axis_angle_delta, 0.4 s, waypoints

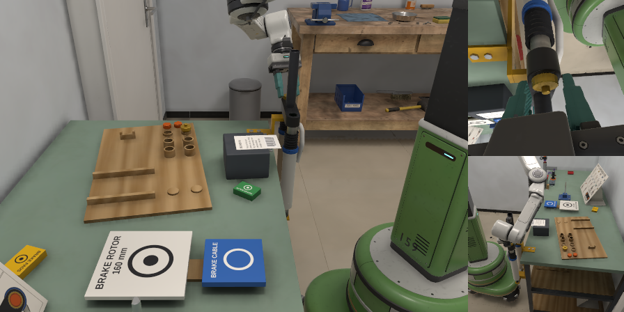R 189 -420 111, 11 56 -82, -98 20 0, 41. Base. Camera 840 590 558, -36 -79 -49, -91 42 0

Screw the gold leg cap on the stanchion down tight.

position: 0.2 0.0 -0.1; rotation: 0.00 0.00 1.00 50.4
base: 0.0 0.0 0.0
